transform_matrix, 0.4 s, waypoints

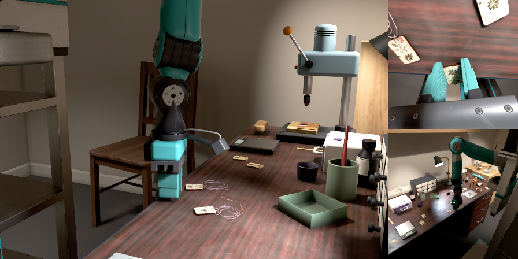R 470 88 22, 0 0 -100, 26 -97 0, 25. Camera 792 -555 309, -38 90 -23, 92 39 0
matrix: 0.966 0.258 -0.001 0.470 0.258 -0.966 0.000 0.088 -0.001 -0.001 -1.000 0.022; gripper: 0.025

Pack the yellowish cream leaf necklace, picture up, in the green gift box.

matrix: 0.966 0.258 -0.001 0.471 0.258 -0.966 0.000 0.089 -0.001 -0.001 -1.000 0.178; gripper: 0.015
